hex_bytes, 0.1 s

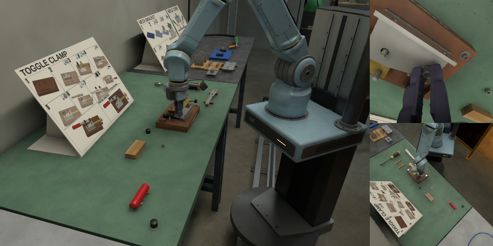R -17 457 899, 2 100 0, 53 -1 -85, 9. Base. Camera 1363, 0 49 87, 100 -1 0

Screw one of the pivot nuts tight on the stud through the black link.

7F58048017ED7FAAA3FFF800800800
